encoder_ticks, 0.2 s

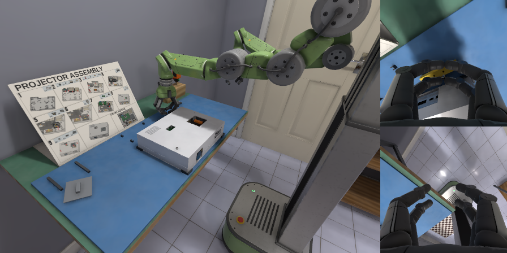R joints 9 -25 86 48 126 141 -109, 470 -257 129, -1 0 -100, -70 -72 0, 47, tips 18 -32 147, 18 32 147, -18 31 146, -18 -32 147. L joints 0 27 43 18 34 -106 94, 633 196 44, 0 -1 -100, -50 -87 0, 0, tips 18 8 130, 18 -6 130, -18 -10 132, -18 10 131. Torso joints 712. Base. Camera 94 865 506, 43 -73 -53, -84 -54 6
2147,1763,3026,2595,3478,3647,810,47,18,-32,147,18,32,147,-18,31,146,-18,-32,147,2048,2352,2536,2256,2435,840,3114,0,18,8,130,18,-6,130,-18,-10,132,-18,10,131,712,0,0,2048

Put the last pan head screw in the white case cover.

2147,1763,3026,2594,3478,3647,810,48,18,-32,147,18,32,147,-18,31,146,-18,-32,147,2047,2354,2539,2254,2437,835,3117,0,18,8,130,18,-6,130,-18,-6,130,-18,5,130,712,0,0,2048
